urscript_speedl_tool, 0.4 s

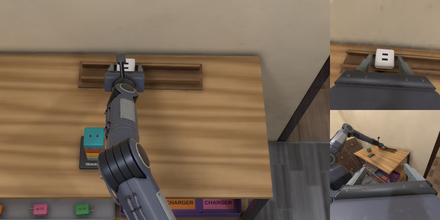R 561 1204 256, -71 26 65, 69 12 71, 110. L -61 1444 791, 0 64 77, 100 0 0, 72. Base. Camera 2265, 3 91 41, 100 -4 0

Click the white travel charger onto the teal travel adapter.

speedl(in_tool([0.000, 0.000, 0.000, 0.00, 0.00, 0.00]), a=5) # right
rq_move(0) # right
speedl(in_tool([0.001, -0.001, 0.030, 0.00, 0.00, 0.00]), a=5) # left
rq_move(87) # left
set_base([0.000, 0.000, 0.000])
